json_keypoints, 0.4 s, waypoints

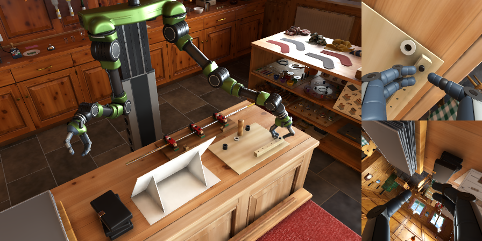R 434 -555 1147, 77 -32 -55, -9 80 -60, 41, tips 0 -30 145, 12 29 147, -12 29 147. L 746 467 917, 0 0 -100, 86 50 0, 20, tips 0 19 130, 12 -18 130, -12 -18 131. Base. Camera 1503 -664 1967, -69 43 -58, 56 83 -6
{"right": {"points": [341.6, -516.4, 1212.4, 436.8, -579.7, 1164.8, 431.2, -530.8, 1128.2], "thumb": [0.0, -29.8, 145.4], "index": [11.5, 28.7, 146.5], "middle": [-11.5, 28.6, 146.6]}, "left": {"points": [746.1, 466.3, 1037.5, 763.4, 476.9, 917.5, 728.7, 456.7, 917.4], "thumb": [0.0, 19.1, 129.9], "index": [11.5, -18.1, 130.4], "middle": [-11.5, -18.1, 130.7]}, "base": [0.0, 0.0, 0.000]}

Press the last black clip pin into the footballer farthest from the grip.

{"right": {"points": [341.6, -516.7, 1212.0, 436.8, -580.2, 1164.6, 431.3, -531.4, 1127.8], "thumb": [0.0, -30.4, 145.7], "index": [11.5, 28.5, 147.0], "middle": [-11.5, 28.4, 147.1]}, "left": {"points": [744.4, 466.2, 1030.1, 761.8, 476.8, 910.1, 727.0, 456.6, 910.0], "thumb": [0.0, 19.2, 129.9], "index": [11.5, -17.5, 130.8], "middle": [-11.5, -17.5, 131.0]}, "base": [0.0, -0.2, 0.000]}
